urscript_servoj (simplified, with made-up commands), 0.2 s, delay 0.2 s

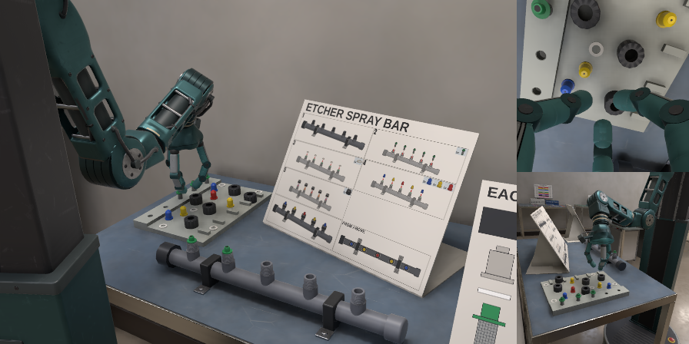R joints 20 12 101 38 -98 118, 457 -71 100, -1 -1 -100, -61 -79 1, 24, tips 0 -20 152, 17 10 153, -18 10 152. Torso joints 755. Base. Camera -610 -416 556, 92 15 -37, 14 -99 -6
servoj([0.3550, 0.2078, 1.7609, 0.6562, -1.7043, 2.0525])
rq_move(214)
set_thumb([0.000, -0.020, 0.152])
set_index([0.017, 0.010, 0.153])
set_middle([-0.018, 0.010, 0.152])
set_torso([0.755])
set_base([0.000, 0.000, 0.0000])

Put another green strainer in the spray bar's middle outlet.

servoj([0.2122, 0.4092, 1.3818, 0.6692, -1.5665, 1.9188])
rq_move(213)
set_middle([-0.018, 0.011, 0.152])
set_base([0.000, 0.000, 0.0001])
